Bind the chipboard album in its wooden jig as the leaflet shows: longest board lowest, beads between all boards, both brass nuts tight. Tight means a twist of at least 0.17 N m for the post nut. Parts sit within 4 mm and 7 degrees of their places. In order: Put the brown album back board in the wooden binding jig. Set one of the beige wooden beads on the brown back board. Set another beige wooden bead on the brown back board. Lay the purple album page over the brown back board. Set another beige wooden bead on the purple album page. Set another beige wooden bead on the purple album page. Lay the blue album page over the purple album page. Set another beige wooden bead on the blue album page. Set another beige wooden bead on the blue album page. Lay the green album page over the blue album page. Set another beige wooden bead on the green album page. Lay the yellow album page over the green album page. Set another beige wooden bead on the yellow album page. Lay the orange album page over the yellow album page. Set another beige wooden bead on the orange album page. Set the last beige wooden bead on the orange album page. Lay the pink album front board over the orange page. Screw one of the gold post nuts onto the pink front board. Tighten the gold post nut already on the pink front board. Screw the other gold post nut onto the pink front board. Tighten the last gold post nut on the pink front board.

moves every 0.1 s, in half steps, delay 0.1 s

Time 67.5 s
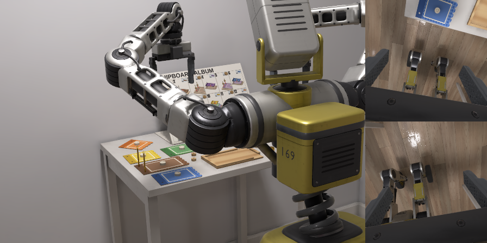C517 R581596623500600500589500546110e649539602 L490585615500600500588500547110e461558555

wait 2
R502498502500502500500
R507498505500504502500
R513496507500506502500
R517494508502506502500e515502486
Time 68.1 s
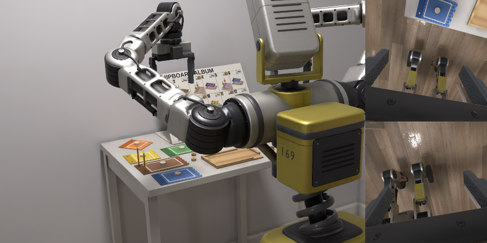C517 R582596624499600500590501544110e650540602 L490585615500600500588500547110e461558555

R519494512502508504500e518502482
R526494513503512506500e524506481
R530492515503514506500e528510481
R532492513501514506500e528512481
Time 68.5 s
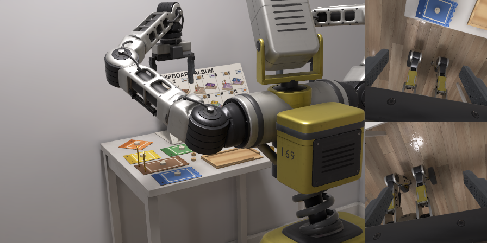C517 R587595627496600502593503537110e655541598 L490585615500600500588500547110e461558555

R534494515501516508500e532516479
R538494514501516508500e534520476
R539496512499516510500e534526476
R539498512499516512500e536530478
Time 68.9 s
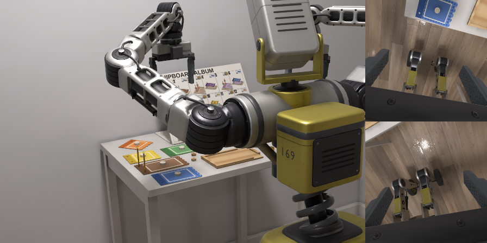C517 R594593630490599503596509526110e662545594 L490585615500600500588500547110e461558555

R537502512497516512500e536534480
R535506510497516512500e532538482
R533510509496514515500e532542482
R529512505494512515500e531546487
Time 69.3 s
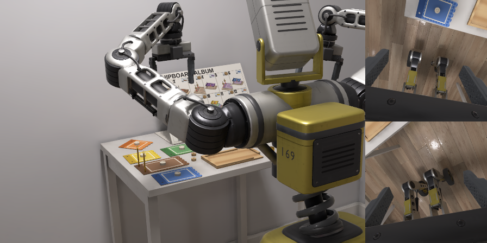C517 R603594632480598503597520514110e670553589 L490585615500600500588500547110e461558555

R523516504494510515500e527552493
R515518504494508517500e522554498
R506520503492506517500e518554502
R500524502492502515500e513554509
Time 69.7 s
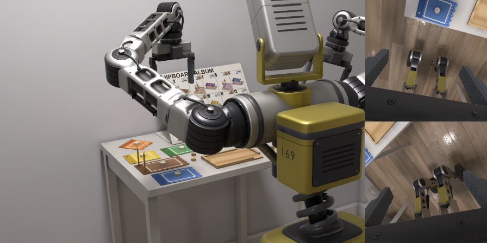C517 R607598633467594500594533506110e676564587 L490585615500600500588500547110e461558555

R492524503492498515500e508556515
R484524502491496513500e502556522
R476522501491494511500e495552531
R470520499493490511500e491544533
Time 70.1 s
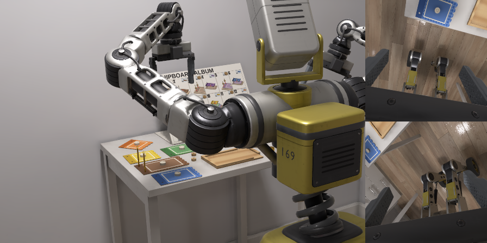C517 R604603633457590493590544504110e678576590 L490585615500600500588500547110e461558555

R464518498495488509500e488536536
R459514496496486504500
R457512494496484502500e474528543
R455508495498484500500e472516543 Le500498500
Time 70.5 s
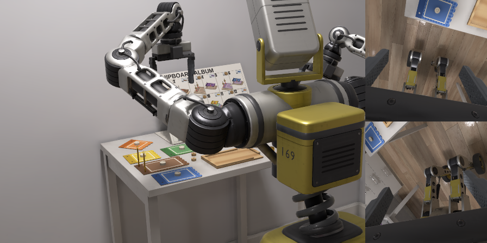C517 R596606633453587484587549511110e674585598 L490585615500600500588500547110e461558555

R455506495500484498500e470504543 Le500500498
R453502493502482496500e465496546 Le502500500
R457502493503482492500e464492540
R463500494505484489500e466484538 Le500498500
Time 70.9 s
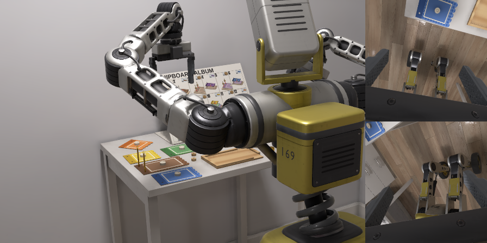C517 R586608631458588479586546522110e668587608 L490585615500600500588500547110e461558555

R467498493507484489500e467476532
R471496495509486487500e471474527
R477496496509488487500e467470526
R482496498510490485500e472464519
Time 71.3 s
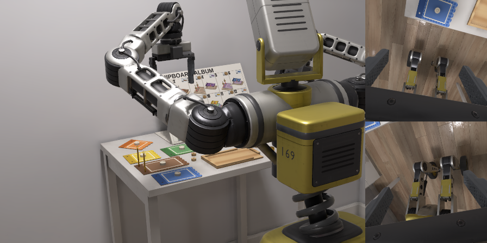C517 R579607630469593479586537535110e660582616 L490585615500600500588500547110e461558554

R486494499510490485500e473460515
R488492501510492485500e473462513
R492494505510494485500e477462509
R496494504512496485500e480462504
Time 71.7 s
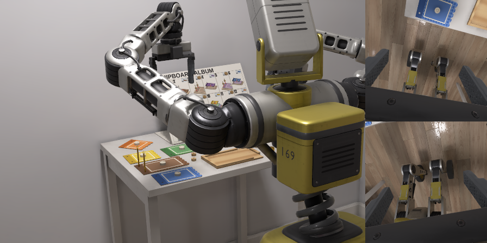C517 R576606630482597485587523543110e654574619 L490585615500600500588500547110e461558554

R499492506513498487500e482460500
R501492506511498487500e484466500
R503492506509498489500e488470497
R505492506507500489500e490474497
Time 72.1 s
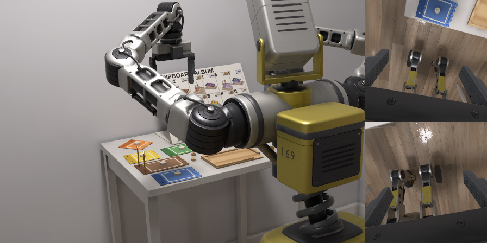C517 R576604632492599494588510546110e650566620 L490585615500600500588500547110e461558554

R505492506507500491500e490478497
R503494506507500493500e492480497
R502496504506500495500
R502496502504500496500
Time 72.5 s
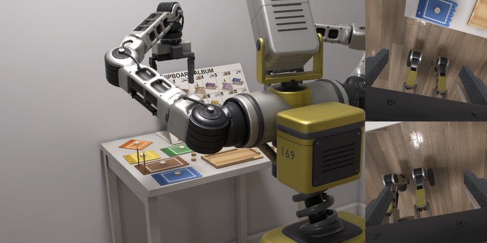C517 R577603633498600499589502546110e648561619 L490585615500600500588500547110e461558554

hold
hold
hold
B500500497
B500500487
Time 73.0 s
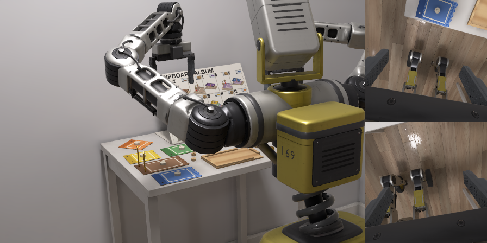C517 R577602633500600500589500547110e647560619 L490585615500600500588500547110e461558554

B500500473
L502500502 B500500459
R502500502 B500500448
R502500500 B500500439
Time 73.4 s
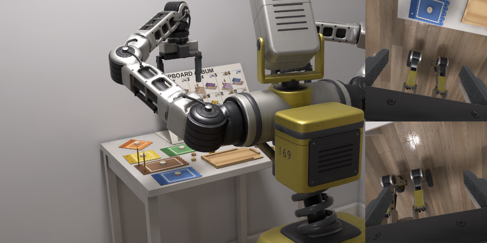C517 R586602632500600500592500540110e654560613 L497585620500600500592500540110e464558563

R502500500 L502500500 B500500433
R502500500 B500500429
B500500428
B500500430
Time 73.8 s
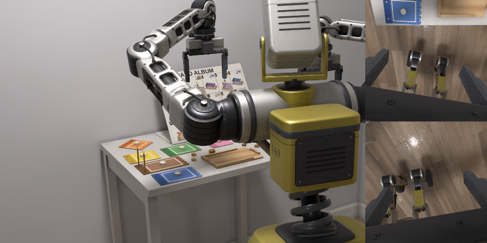C517 R608602626500600500598500520110e671560593 L519585633500600500598500520110e474558583

B500500435
B500500443
B500500453
R498500500 B500500466
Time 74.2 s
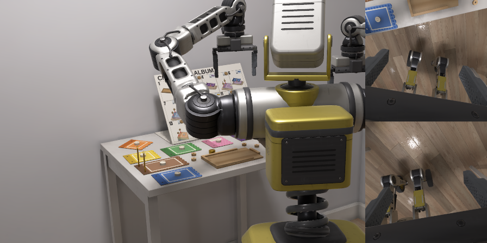C517 R627602616500600500600500500110e683560571 L542585640500600500600500500110e488558600

L498500500 B500500479
B501500492
R498500502 L496500500 B508500499
R498500502 L498500500 B520500501
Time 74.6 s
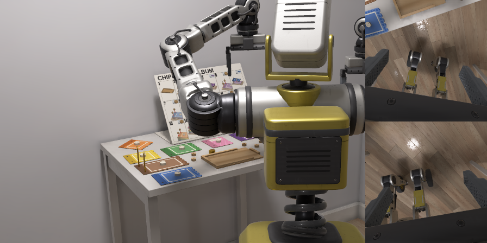C517 R634602611500600500600500493110e686560563 L550585642500600500600500493110e494558606

B534500500
B545500500
B553500500
B559500499
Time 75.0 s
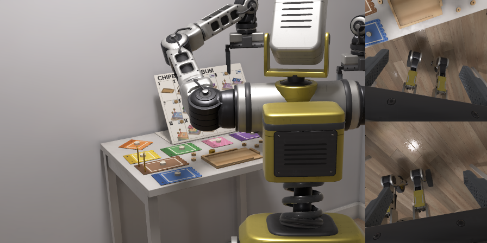C517 R634602625500600500600500493110e686560576 L551585655500600500600500493110e494558619

B561500499
B560500500
B556500500
B549500500
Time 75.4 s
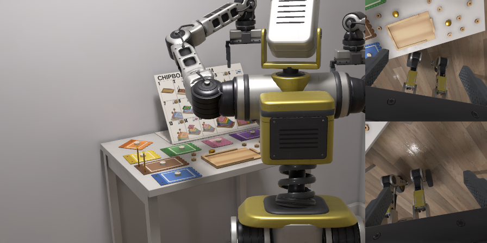C517 R636602652500600500600500493110e688560603 L553585682500600500600500493110e496558646

B539500500
B527500500
B514500500
B504500504
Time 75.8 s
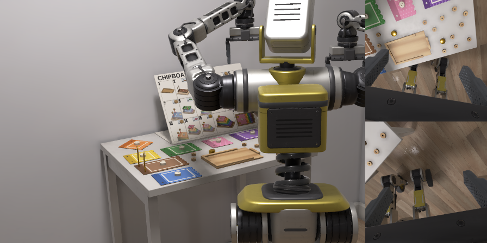C517 R638603670500600500600500493110e690560621 L554586700500600500600500493110e498558664

B499500515
B499500531
L496500500 B500500546
R496500502 B501500557
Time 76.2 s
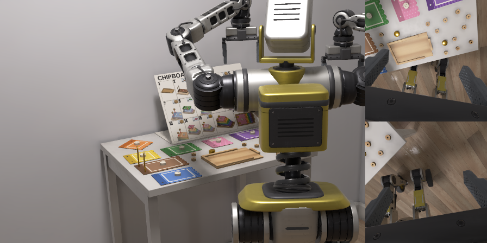C517 R634602673500600500600500498110e688560627 L549585699500600500600500498110e494558661

L498500500 B501500564
B500500567
B500500565
B500500559
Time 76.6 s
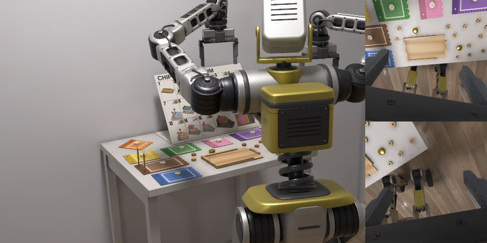C517 R615602684500600500599500517110e677560649 L526585693500600500599500517110e480558645

B500500549
B500500536
R502500500 B500500520
hold
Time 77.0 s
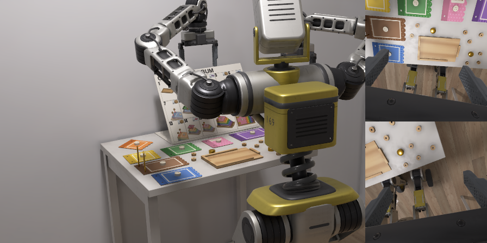C517 R598602689500600500595500532110e665560664 L510585685500600500595500532110e472558630

R504500500 L504500502
hold
R500500500 L500500500
hold
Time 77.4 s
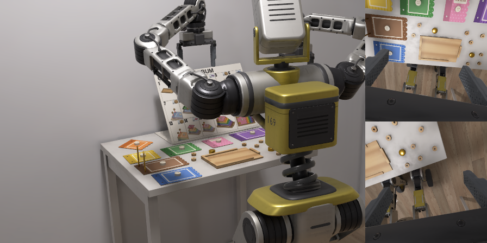C517 R598602689500600500595500533110e665560665 L509585684500600500594500533110e471558629

hold
hold
R517518508500500500460 L487516491500498500460e482500486
R532542517500500500460 L470536481500496500460e464500468
